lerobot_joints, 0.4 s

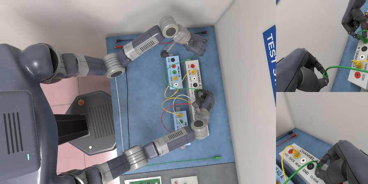R joints -4 49 -9 40 49 -52 -5, 675 20 915, -12 61 -78, 97 22 3, 0, tips 16 36 125, 16 57 125, 7 45 63, -10 43 56, -22 42 51. L joints 3 47 11 68 27 -74 -62, 687 199 1019, 37 3 -93, -66 71 -24, 0, tips 15 -36 124, 16 -58 125, 7 -45 63, -10 -43 56, -22 -42 51. Torso joints 644. Base. Camera 349 -27 2012, 2 11 -99, 97 -23 0
{"right_j1.pos": -4.1, "right_j2.pos": 49.3, "right_j3.pos": -9.4, "right_j4.pos": 39.6, "right_j5.pos": 48.7, "right_j6.pos": -52.4, "right_j7.pos": -5.4, "right_grip.pos": 0, "right_thumb_x.pos": 16.0, "right_thumb_y.pos": 35.6, "right_thumb_z.pos": 124.6, "right_index_x.pos": 15.9, "right_index_y.pos": 57.1, "right_index_z.pos": 125.3, "right_middle_x.pos": 6.9, "right_middle_y.pos": 45.0, "right_middle_z.pos": 62.9, "right_ring_x.pos": -10.1, "right_ring_y.pos": 42.7, "right_ring_z.pos": 55.6, "right_little_x.pos": -21.8, "right_little_y.pos": 41.6, "right_little_z.pos": 50.7, "left_j1.pos": 3.0, "left_j2.pos": 47.2, "left_j3.pos": 10.7, "left_j4.pos": 68.2, "left_j5.pos": 27.1, "left_j6.pos": -74.1, "left_j7.pos": -62.0, "left_grip.pos": 0, "left_thumb_x.pos": 15.4, "left_thumb_y.pos": -35.9, "left_thumb_z.pos": 124.0, "left_index_x.pos": 15.9, "left_index_y.pos": -57.6, "left_index_z.pos": 125.0, "left_middle_x.pos": 6.8, "left_middle_y.pos": -44.8, "left_middle_z.pos": 62.8, "left_ring_x.pos": -10.5, "left_ring_y.pos": -43.1, "left_ring_z.pos": 55.8, "left_little_x.pos": -22.0, "left_little_y.pos": -41.5, "left_little_z.pos": 51.2, "t1.pos": 644.5, "forward.pos": 0.0, "left.pos": 0.0, "turn_left.pos": 0.0}

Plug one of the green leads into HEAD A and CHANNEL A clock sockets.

{"right_j1.pos": -4.3, "right_j2.pos": 48.9, "right_j3.pos": -9.3, "right_j4.pos": 38.8, "right_j5.pos": 48.8, "right_j6.pos": -51.8, "right_j7.pos": -6.1, "right_grip.pos": 0, "right_thumb_x.pos": 17.0, "right_thumb_y.pos": 55.1, "right_thumb_z.pos": 117.1, "right_index_x.pos": 19.0, "right_index_y.pos": 38.9, "right_index_z.pos": 117.6, "right_middle_x.pos": 6.8, "right_middle_y.pos": 44.8, "right_middle_z.pos": 63.3, "right_ring_x.pos": -10.6, "right_ring_y.pos": 42.1, "right_ring_z.pos": 56.1, "right_little_x.pos": -21.4, "right_little_y.pos": 41.7, "right_little_z.pos": 50.6, "left_j1.pos": 3.1, "left_j2.pos": 47.4, "left_j3.pos": 10.7, "left_j4.pos": 68.0, "left_j5.pos": 27.0, "left_j6.pos": -74.0, "left_j7.pos": -62.0, "left_grip.pos": 0, "left_thumb_x.pos": 16.4, "left_thumb_y.pos": -48.9, "left_thumb_z.pos": 119.0, "left_index_x.pos": 18.1, "left_index_y.pos": -44.6, "left_index_z.pos": 120.1, "left_middle_x.pos": 6.8, "left_middle_y.pos": -44.8, "left_middle_z.pos": 62.7, "left_ring_x.pos": -10.7, "left_ring_y.pos": -43.4, "left_ring_z.pos": 55.6, "left_little_x.pos": -21.3, "left_little_y.pos": -41.5, "left_little_z.pos": 52.0, "t1.pos": 644.2, "forward.pos": 0.1, "left.pos": -0.1, "turn_left.pos": 0.0}
